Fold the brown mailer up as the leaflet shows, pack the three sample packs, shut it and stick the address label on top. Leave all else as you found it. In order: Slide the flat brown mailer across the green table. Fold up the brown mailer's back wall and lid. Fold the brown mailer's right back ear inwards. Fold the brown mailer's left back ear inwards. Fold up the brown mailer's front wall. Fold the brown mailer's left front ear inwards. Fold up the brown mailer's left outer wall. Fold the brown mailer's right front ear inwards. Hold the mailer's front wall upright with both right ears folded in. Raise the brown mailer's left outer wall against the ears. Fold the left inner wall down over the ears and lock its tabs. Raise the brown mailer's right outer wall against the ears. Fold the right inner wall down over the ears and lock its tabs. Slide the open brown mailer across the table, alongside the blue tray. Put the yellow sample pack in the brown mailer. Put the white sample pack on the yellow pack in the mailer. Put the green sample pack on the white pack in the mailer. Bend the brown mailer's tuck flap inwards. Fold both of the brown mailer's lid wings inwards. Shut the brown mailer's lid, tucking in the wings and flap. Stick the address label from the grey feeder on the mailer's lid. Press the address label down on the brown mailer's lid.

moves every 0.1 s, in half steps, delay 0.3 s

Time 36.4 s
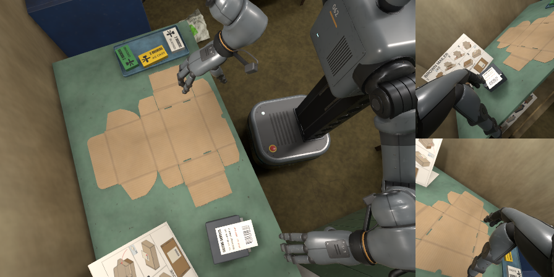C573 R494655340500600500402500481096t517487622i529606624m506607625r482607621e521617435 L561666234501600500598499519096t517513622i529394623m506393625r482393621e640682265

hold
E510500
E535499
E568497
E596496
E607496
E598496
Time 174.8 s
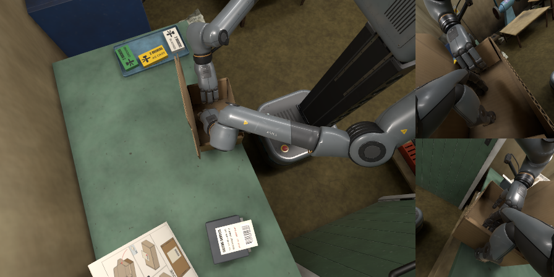C573 R499706361499600499518500402046t517518624i527580625m506581625r485578621e553649447 L502711325501600500540500408050t517486623i527421624m506420624r484419621e592640290

R493506506t500503500
R494506504t500503500 Lt502499501i500498501
R494504504t500503500 Lm500496502
R494504504t500503500
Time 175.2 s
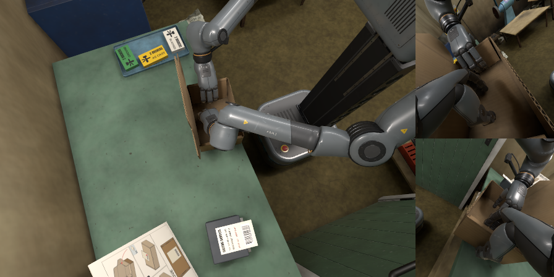C573 R499707362499600499518500402043t517522624i527581625m506581625r485579621e553649447 L502711325501600499540499408049t517486623i527421624m506420624r484419621e592640290

R494506504t500503500
R494506504t500503500
R494504504t499503500
R494504504 Li500497500
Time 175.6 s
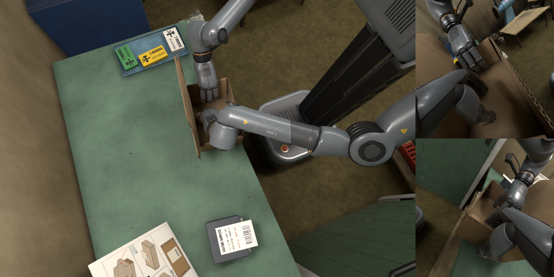C573 R499707363499600499518500402039t517526624i527581625m506581625r484580621e554648448 L502711325501600499540499408049t517486624i526421625m506420625r484419621e592640290

Rt500502500
R495504502t500502500 Lt501500500
R495504502t500502500 Li500497500
R495504502t500503500 Li500496500
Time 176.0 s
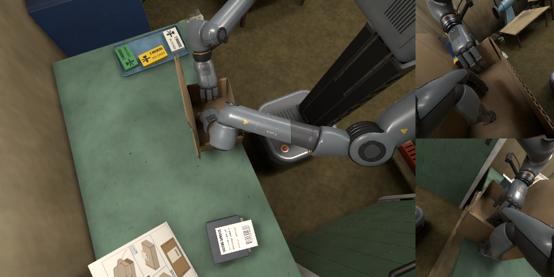C573 R499707364499600499518500402036t517529624i527581625m506581625r484580621e554648448 L502711325501600499540499408049t517486624i526421625m506420625r484419621e592640290

R494504504498500499500
R494504504494500498500t500503500
R494504504488500498500t500503500
R494504504486500497500 Lm500495501
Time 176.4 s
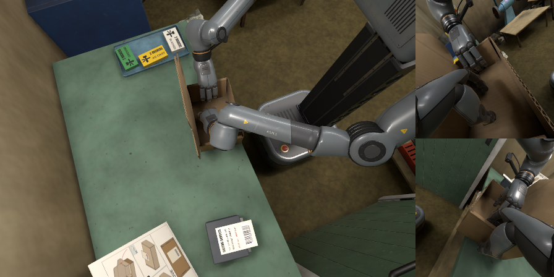C573 R499707364499600499518499402033t517531624i527581625m506581625r484580621e554648449 L502711325501600499540499408050t517486624i527420625m506420625r484419621e592640290

R492502503484500496500t500503500r500499500
R492502503484500496500 Lt501500500
R494504504484500496500t500503500
R494504504484500498500t500503500r500499500
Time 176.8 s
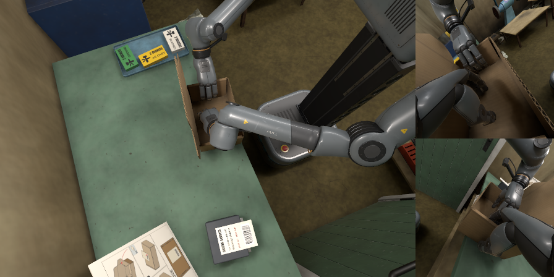C573 R498707365501600491518491402030t517535624i527581625m506581625r484580621e555649450 L502711325501600499540499408050t517486624i527420625m506420625r484419621e592640290

R494504504484500498500t500503500 Li500498500
R494504504488502498500t500504498i500496499m500497499
Rt502515493i499489498m500493498r500497499
Rt503524488i499483497m500490498r500495499
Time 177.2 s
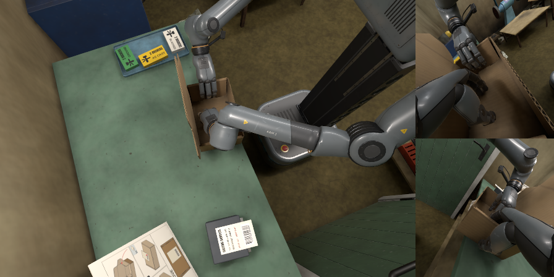C573 R498707365503598479518479404027t517537624i527581625m506581625r484580621e557650451 L502711325501600499540499408050t517486623i527419625m506420624r484419621e592640290

Rt504525488i499483497m500490498r500494499
hold
Rr500494499 Li500499501m500495502
hold
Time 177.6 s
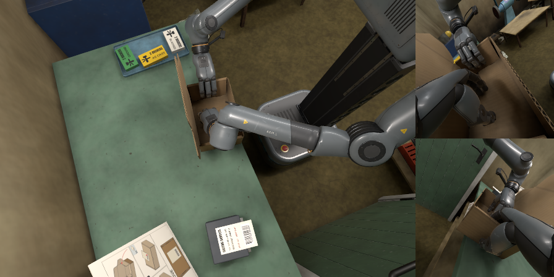C573 R498707366503597475517475405021t517541622i526577624m506579624r485579621e558651451 L502711325501600499540499408050t517487623i527420624m506420624r484419621e592640290

hold
R496500500496500499500
R495500502494500498500
R495498502494500498500
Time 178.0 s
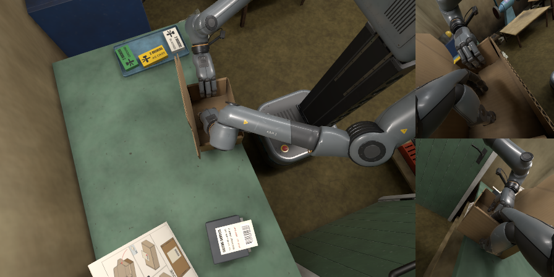C573 R498707366503597476517475405020t517541622i526577624m506578624r485578621e558650451 L502711325501600500540500408050t517487623i527420625m506420625r484419621e592640290

R495498502493500497500
R496496500493500497500
R496494500492500499500
R496494500492500499500t504523489i499487497m500493498r500495500
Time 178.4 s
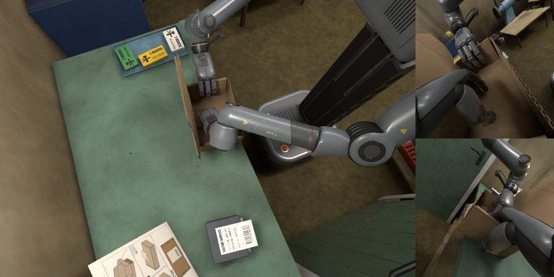C573 R498707366504596472517472406017t517542622i526575624m506576624r485577621e559651451 L502711325501600500540500408050t517487623i527420625m506420625r484419621e592640290

R496494500492500499500t504523489
Rr500496500
Rt504524489r500495499 Li500499500
hold
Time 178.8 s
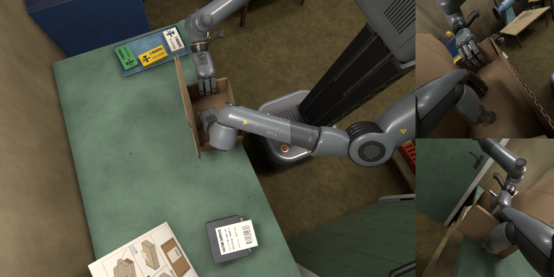C573 R498707366505594468517467407013t517543621i526572624m506573624r485575621e559651451 L502711325501600500540500408050t517487623i527420625m506420625r484419621e592640290

Ri499488497r500495499 Lt500499501m500494501
hold
Rt505525488m500494499
Li500499500
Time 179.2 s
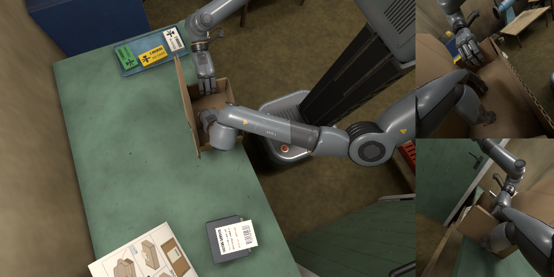C573 R498707366505594467517467407012t517544622i526571624m506573624r485574621e560651451 L502711325501600500540500408050t517487623i527420625m506420625r484419621e592640290

hold
hold
hold
R496494499
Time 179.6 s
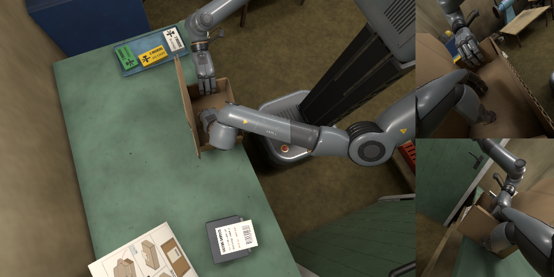C573 R498707366505594467517467407011t517544622i526570624m506572624r485573621e559651451 L502711325501600499540499409050t517486624i527420625m506420624r484419621e592640290

hold
R496492499
R497490501
Lm500494502
Rt505527487r500496499 Lt500500499
hold
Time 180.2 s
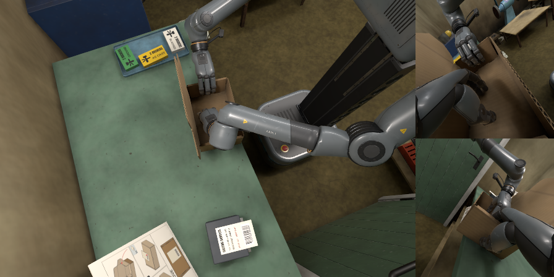C573 R498706366505594467517467407011t517543623i526570623m506571624r485572621e559651451 L502711325501600499540499409050t517487624i527420624m506420624r484419621e592640290

hold
hold
Rt505528486i500489498m500494498r500496499 Lt499499500
R496494499496500499500
